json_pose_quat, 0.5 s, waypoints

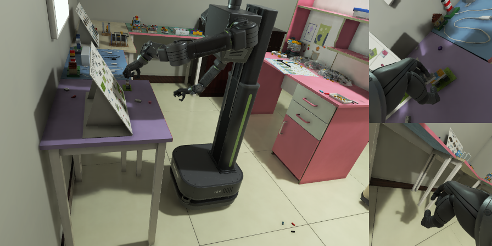R 145 -418 539, 41 -6 -91, 67 -66 35, 16, tips 13 19 90, 14 59 92, 5 37 62, -8 34 55, -18 32 50. L 521 -107 819, 0 0 -100, -100 3 0, 16, tips 14 -20 91, 14 -60 92, 6 -37 62, -8 -34 55, -18 -33 50. Base. Camera 674 1213 1361, -31 -80 -51, -95 28 13
{"right": {"position": [0.145, -0.418, 0.539], "rotation": [0.114, 0.892, 0.399, 0.180], "gripper": 0.016, "thumb": [0.013, 0.019, 0.090], "index": [0.014, 0.059, 0.092], "middle": [0.005, 0.037, 0.062], "ring": [-0.008, 0.034, 0.055], "little": [-0.018, 0.032, 0.050]}, "left": {"position": [0.521, -0.107, 0.819], "rotation": [0.001, 0.697, -0.717, 0.001], "gripper": 0.016, "thumb": [0.014, -0.020, 0.091], "index": [0.014, -0.060, 0.092], "middle": [0.006, -0.037, 0.062], "ring": [-0.008, -0.034, 0.055], "little": [-0.018, -0.033, 0.050]}, "base": [0.000, 0.000, 0.000]}

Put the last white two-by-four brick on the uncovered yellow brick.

{"right": {"position": [0.301, -0.365, 0.692], "rotation": [0.051, 0.586, 0.804, 0.082], "gripper": 0.017, "thumb": [0.013, 0.018, 0.091], "index": [0.014, 0.060, 0.092], "middle": [0.005, 0.037, 0.061], "little": [-0.017, 0.032, 0.049]}, "left": {"position": [0.522, -0.106, 0.819], "thumb": [0.014, -0.019, 0.091], "index": [0.014, -0.059, 0.092], "middle": [0.006, -0.036, 0.061], "ring": [-0.008, -0.034, 0.056]}}
